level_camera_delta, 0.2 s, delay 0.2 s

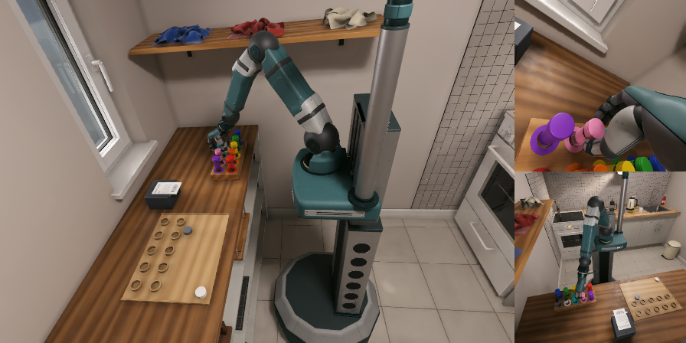R -264 751 1126, 0 100 0, -78 0 62, 40, tips 15 20 124, 21 74 125, 4 75 126. Base. Camera 870, -6 62 78, 100 10 0

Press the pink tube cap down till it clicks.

R500483501500500500501t500500500i500500500m500499500 B500500500
